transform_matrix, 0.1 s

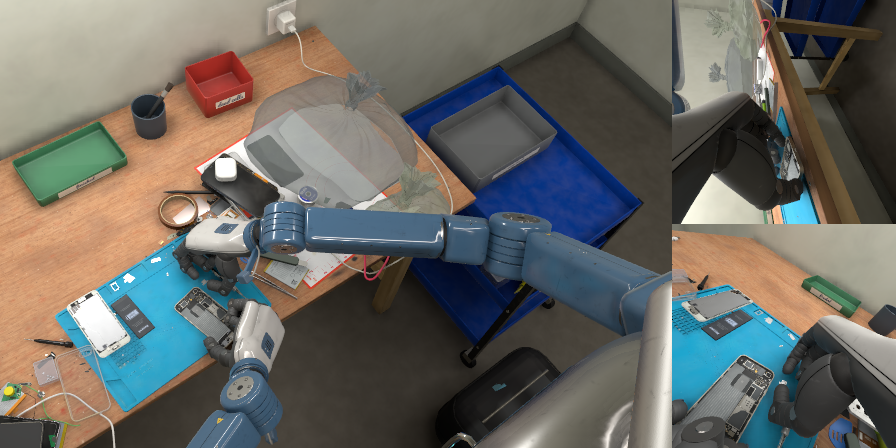R 759 109 0, -8 25 -96, 92 39 2, 8, tips 24 45 154, 25 88 157, 9 62 106, -14 57 94, -30 55 85. L 639 126 19, 73 19 -66, -26 96 -1, 39, tips 19 -24 176, 21 -106 178, 9 -62 94, -14 -59 85, -30 -58 76. Camera 178 408 1323, 35 -40 -85, -59 -79 13
right matrix: -0.378 0.922 -0.084 0.759 0.886 0.387 0.254 0.109 0.267 0.021 -0.963 0.000; gripper: 0.008; thumb: 0.024 0.045 0.154; index: 0.025 0.088 0.157; middle: 0.009 0.062 0.106; ring: -0.014 0.057 0.094; little: -0.030 0.055 0.085
left matrix: -0.636 -0.264 0.725 0.639 -0.179 0.965 0.194 0.126 -0.751 -0.007 -0.661 0.019; gripper: 0.039; thumb: 0.019 -0.024 0.176; index: 0.021 -0.106 0.178; middle: 0.009 -0.062 0.094; ring: -0.014 -0.059 0.085; little: -0.030 -0.058 0.076

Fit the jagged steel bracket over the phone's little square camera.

right matrix: -0.378 0.922 -0.086 0.759 0.887 0.387 0.254 0.109 0.267 0.020 -0.963 -0.002; gripper: 0.009; thumb: 0.024 0.045 0.155; index: 0.025 0.088 0.156; ring: -0.014 0.058 0.094; little: -0.030 0.056 0.085
left matrix: -0.639 -0.264 0.723 0.639 -0.179 0.964 0.195 0.126 -0.748 -0.005 -0.663 0.017; gripper: 0.024; thumb: 0.021 -0.030 0.176; index: 0.022 -0.099 0.177; ring: -0.015 -0.059 0.084
